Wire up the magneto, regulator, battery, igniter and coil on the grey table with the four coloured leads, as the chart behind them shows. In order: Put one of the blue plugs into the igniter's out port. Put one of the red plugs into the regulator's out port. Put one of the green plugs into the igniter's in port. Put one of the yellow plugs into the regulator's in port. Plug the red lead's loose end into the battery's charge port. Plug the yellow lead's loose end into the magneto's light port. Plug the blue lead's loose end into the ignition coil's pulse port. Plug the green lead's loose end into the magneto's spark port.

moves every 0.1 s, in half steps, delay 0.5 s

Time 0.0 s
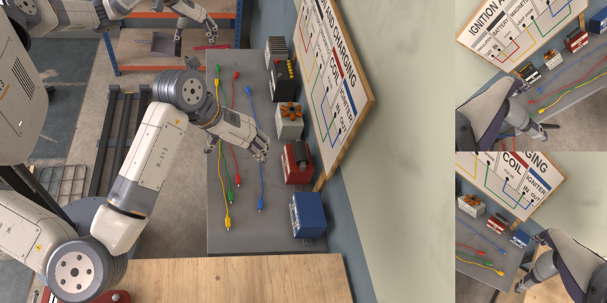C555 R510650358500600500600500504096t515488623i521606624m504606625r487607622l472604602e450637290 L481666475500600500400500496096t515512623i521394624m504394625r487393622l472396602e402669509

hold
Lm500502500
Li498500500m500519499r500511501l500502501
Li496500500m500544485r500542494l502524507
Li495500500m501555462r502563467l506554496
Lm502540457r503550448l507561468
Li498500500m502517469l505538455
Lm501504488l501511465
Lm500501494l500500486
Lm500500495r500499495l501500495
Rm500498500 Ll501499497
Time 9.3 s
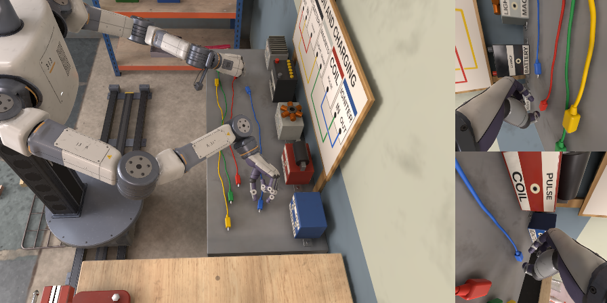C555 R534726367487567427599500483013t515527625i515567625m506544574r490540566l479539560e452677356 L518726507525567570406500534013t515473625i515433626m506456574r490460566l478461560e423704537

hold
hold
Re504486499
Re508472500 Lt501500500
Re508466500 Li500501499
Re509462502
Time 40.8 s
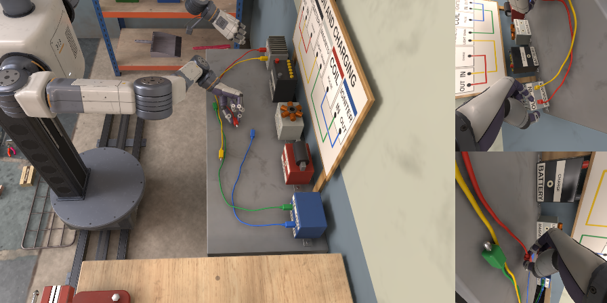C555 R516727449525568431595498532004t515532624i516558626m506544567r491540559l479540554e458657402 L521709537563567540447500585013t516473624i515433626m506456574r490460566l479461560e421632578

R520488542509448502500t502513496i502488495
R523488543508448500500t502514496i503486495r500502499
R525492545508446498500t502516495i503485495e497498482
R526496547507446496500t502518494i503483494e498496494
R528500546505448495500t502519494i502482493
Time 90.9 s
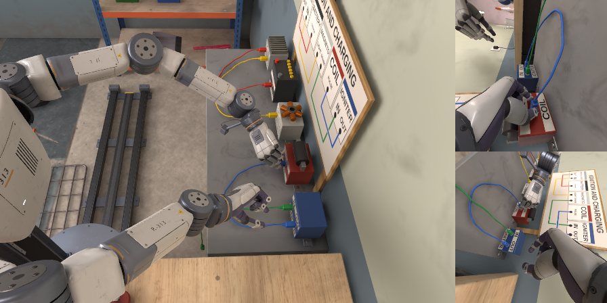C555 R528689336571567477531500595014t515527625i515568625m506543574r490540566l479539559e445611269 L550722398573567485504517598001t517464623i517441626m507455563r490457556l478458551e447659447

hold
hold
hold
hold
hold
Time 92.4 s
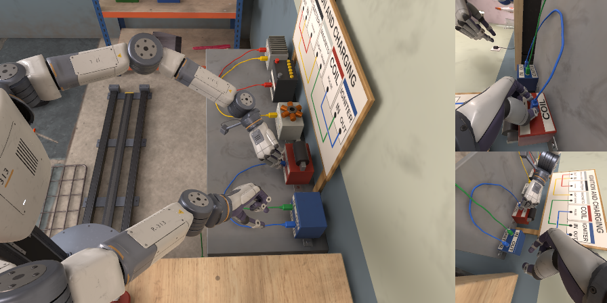C555 R528689336571567477531500595014t515527625i515568625m506543574r490540566l479539559e445611269 L550722398573567485504517598001t517464623i517441626m507455563r490457556l478458551e447659447

Lt501475490i505530486
hold
Lt501478492i504525489
L507500504t500490497i502511497
L499500502t500500499i501499500
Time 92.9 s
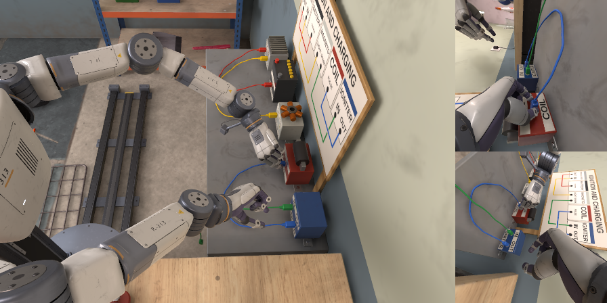C555 R528689336571567477531500595014t515527625i515568625m506543574r490540566l479539559e445611269 L550722398573567485504517598001t517464623i517441626m507455563r490457556l478458551e447659447

L498500501t500502500i501497500
Lt500504500i500496500
Lt499512500i499488499m500501504r500500503l500501503
L498498499i499490499r500501504
L485488500496502501500t499507500i499494499m500502508r500502507l501502506
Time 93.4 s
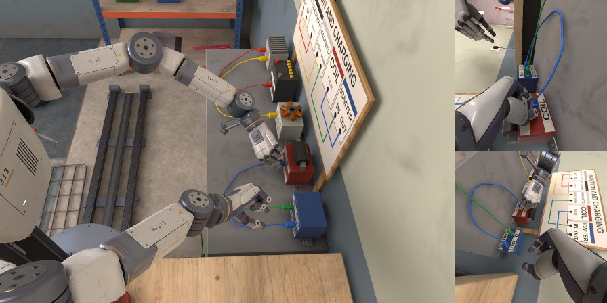C555 R529689336571567477531500595014t515527625i515568625m506543574r490540566l479539559e445611269 L550722398573567486504517598003t517465624i516440626m507455563r490457556l478458551e447658448

L471472502494506502500m500501507
L449460504490508503500t499500501m500500506r500500503l500500503
L430458503487510504500i500501500r500500502l500500502
L406462506481510507500r500500502
L390468507478510510500m500500501
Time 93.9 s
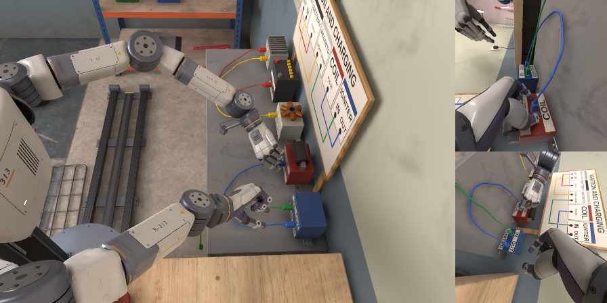C555 R529689336571567477531500595014t515527625i515568625m506543574r490540566l479539559e445611269 L548721398573566485504518598020t516477624i516428625m507456568r490459560l478460555e446657450

L377476508469506517500r500500502l501500501
L375486507460500522500
L379494507456494527500
L388504507454492530500
L397512504455488533500e423536543
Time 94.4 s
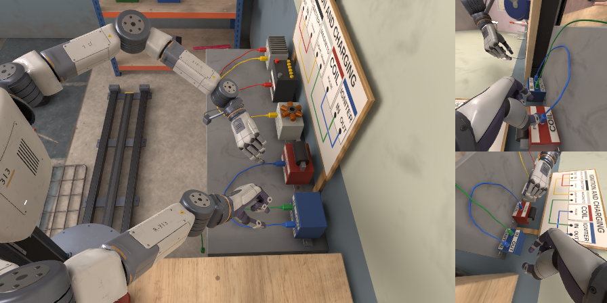C555 R529689336571567477531500595014t515527625i515568625m506543574r490540566l479539559e445611269 L528711398568567470510531594019t515477625i515429625m507457574r490459565l478461559e433651467

L407518504456486535500e432532532
L417524501459484537500e437526526
L423532501460484536500
L430540501463484540500
L437546499466482541500
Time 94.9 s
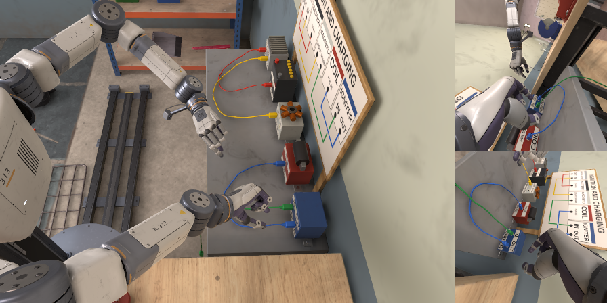C555 R529689336571567477531500595014t515527625i515568625m506543574r490540566l479539559e445611269 L496710399555566448493565576019t515477625i515429625m507457574r490459566l479461559e410658484

L447556496469480544500
L457564494473480543500
L469574492475480544500
L478584488476478546500e518534489
L485592484478476546500
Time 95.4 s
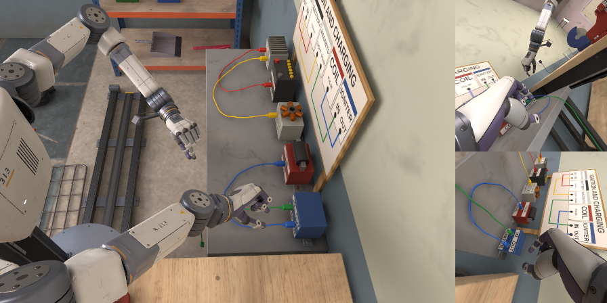C555 R529689336571567477531500595014t515527625i515568625m506543574r490540566l479539559e445611269 L476719399541562433457578546019t515477625i515429625m507457574r490459566l479461559e396665488

L493598481480476545500
L498602478482474547500
L503604474484472546500
L508612471488470545500e538564458
L514618469489468543500e543568448
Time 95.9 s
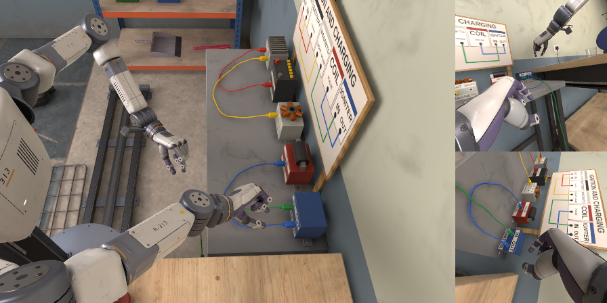C555 R529689336571567477531500595014t515527625i515568625m506543574r490540566l479539559e445611269 L468739396530560426421560517019t515477625i515429625m507457574r490459566l479461559e398674486

L519620465493468540500e543570440
L523622462496470537500e540572430
L526618461501472531500e538570423
L528616461503474526500e536568415
L529608463507478519500e529562413
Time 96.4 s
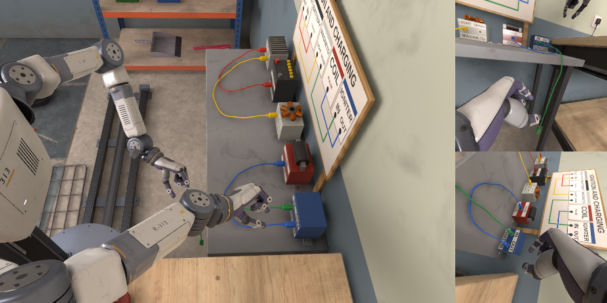C555 R529689336571567477531500595014t515527625i515568625m506543574r490540566l479539559e445611269 L469768389524560424404523487019t515477625i515429625m507457574r490459566l479461559e407691476

L528596467512482511500e523556412
L525584472512486507500
L524570474513488502500
L521556479513492501500
L518544482510494499500
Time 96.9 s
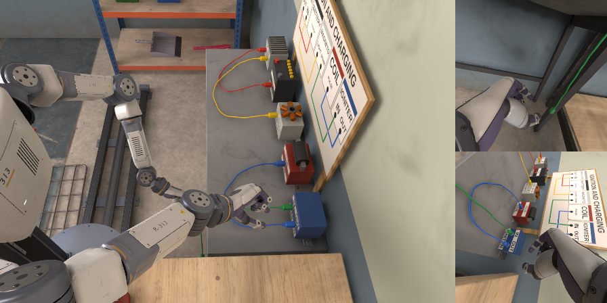C555 R529689336571567477531500595014t515527625i515568625m506543574r490540566l479539559e445611269 L476800379526566429407497464019t515477625i515429625m507457574r490459566l479461559e416710455

L512526490508496498500
L503510497
hold
hold
hold
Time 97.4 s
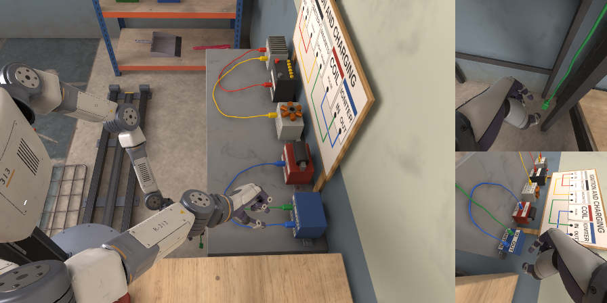C555 R529689336571567477531500595014t515527625i515568625m506543574r490540566l479539559e445611269 L482818373530573439411499455019t515477625i515429625m507457574r490459566l479461559e418721435

hold
hold
hold
hold
hold
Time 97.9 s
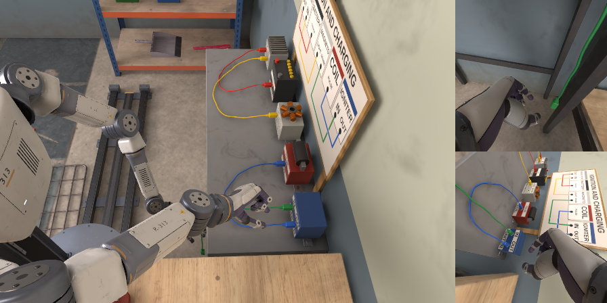C555 R529689336571567477531500595014t515527625i515568625m506543574r490540566l479539559e445611269 L482819372531574440411500454019t515477625i515429625m507457574r490459566l479461559e418722434

hold
hold
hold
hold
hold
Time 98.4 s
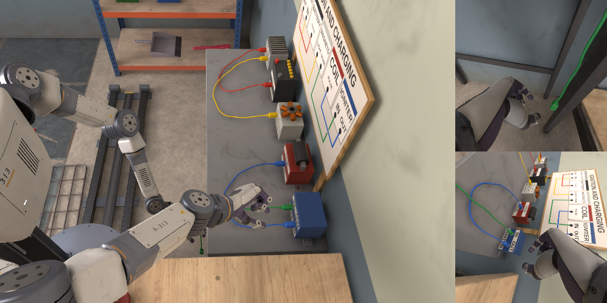C555 R529689336571567477531500595014t515527625i515568625m506543574r490540566l479539559e445611269 L482819372531574440411500454019t515477625i515429625m507457574r490459566l479461559e418722434

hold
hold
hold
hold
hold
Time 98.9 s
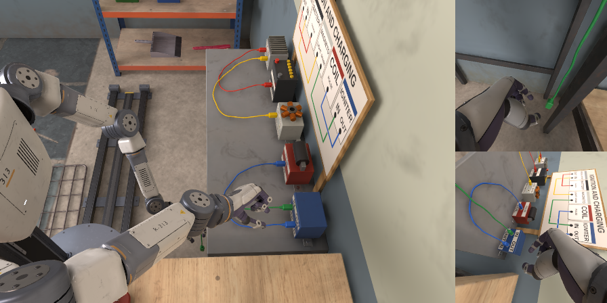C555 R529689336571567477531500595014t515527625i515568625m506543574r490540566l479539559e445611269 L482819372531574440411500454019t515477625i515429625m507457574r490459566l479461559e418722434

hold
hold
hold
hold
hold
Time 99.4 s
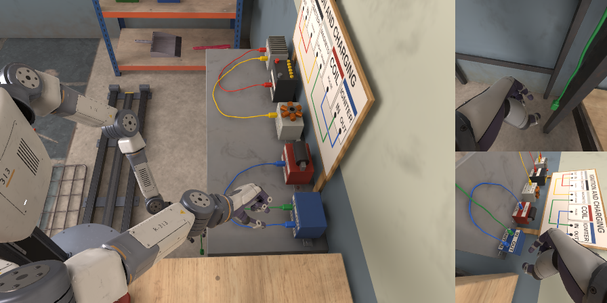C555 R529689336571567477531500595014t515527625i515568625m506543574r490540566l479539559e445611269 L482819372531574440411500454019t515477625i515429625m507457574r490459566l479461559e418722434

L501502496500510500500
L502504491500524500500
L505504488500534500500e518488499
L505504488500540500500e522486496
L505502488500542500500e523486491
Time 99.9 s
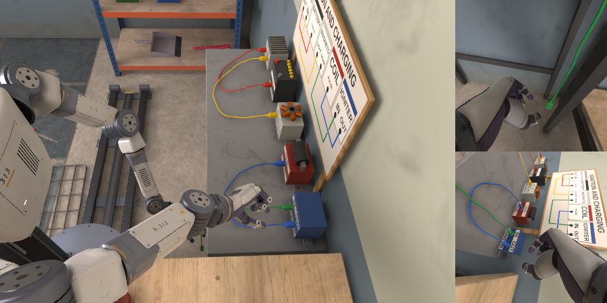C555 R529689336571567477531500595014t515527625i515568625m506543574r490540566l479539559e445611269 L482819372531574440411500454019t515477625i515429625m507457574r490459566l479461559e418722434

L503502489501540502500e526484482
L502502485501534502500
L502502479500524500500
L500502477500512500500
L500500479
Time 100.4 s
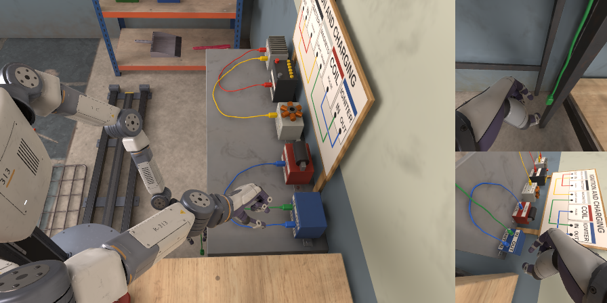C555 R529689336571567477531500595014t515527625i515568625m506543574r490540566l479539559e445611269 L482820369512574434401501483019t515477625i515429625m507457574r490459566l479461559e422719432

L498500486
hold
hold
hold
hold
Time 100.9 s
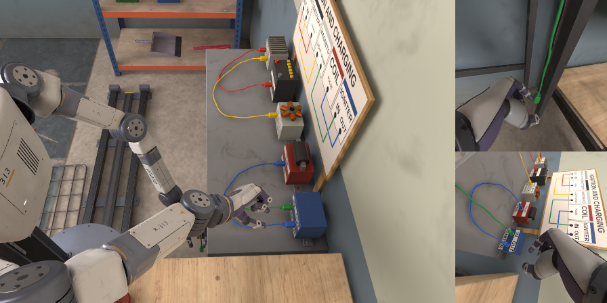C555 R529689336571567477531500595014t515527625i515568625m506543574r490540566l479539559e445611269 L482820364499574433400500501019t515477625i515429625m507457574r490459566l479461559e426718426

hold
hold
hold
hold
hold
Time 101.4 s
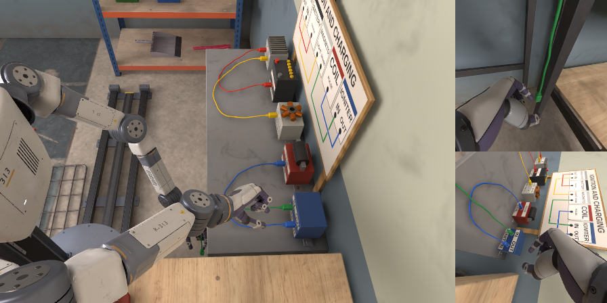C555 R529689336571567477531500595014t515527625i515568625m506543574r490540566l479539559e445611269 L482820363499574433400500501019t515477625i515429625m507457574r490459566l479461559e426718426

hold
hold
hold
L501500502t500497500i500502500
L504500505t501488497i501510498m500500498r500500498l500500499
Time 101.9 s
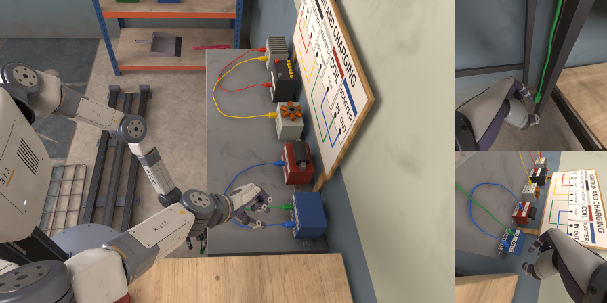C555 R529689336571567477531500595014t515527625i515568625m506543574r490540566l479539559e445611269 L482820363499574433400500501019t515477625i515429625m507457574r490459566l479461559e426718426

L508498506t500495499i500503499m499500500r500501500l500501500
L512498505t501488497i501511497m500500498r500500498l500500498
L517498501t500500501i500500501m500500501r500500501l500500501
L520498496t501494499i501507499m500500498r500500498l500499499
L519498486t499508502i499494502m500500502r500500501l500500501
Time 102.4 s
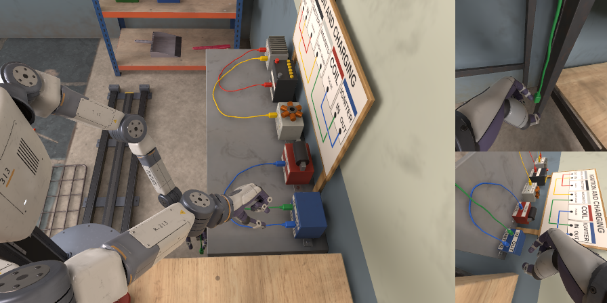C555 R529689336571567477531500595014t515527625i515568625m506543574r490540566l479539559e445611269 L482820364499574433400500501013t515473624i516432625m507457574r490459566l479461559e426718426

L515498481e499506482
L509500481
L503500480
L502500487l501500500
hold
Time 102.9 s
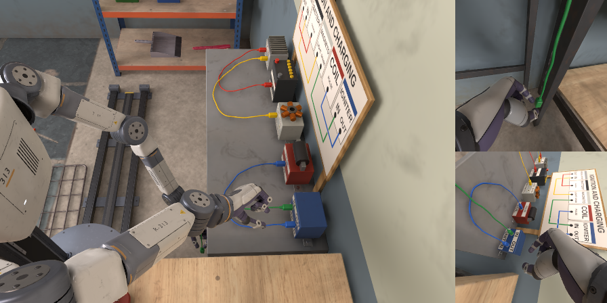C555 R529689336571567477531500595014t515527625i515568625m506543574r490540566l479539559e445611269 L487820363499574433400500501003t516466623i516439624m506457572r490460565l478461559e428717423

hold
hold
hold
hold
hold
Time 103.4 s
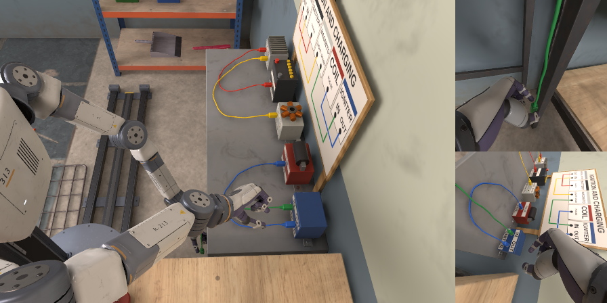C555 R529689336571567477531500595014t515527625i515568625m506543574r490540566l479539559e445611269 L488820360499574433400500501013t515474625i515433625m506457574r490460566l479461559e427718420

L501500502t500494500i500505500
hold
L501500502t500494500i500505500
Lt500495500i500505500
Lt500495500i500505500
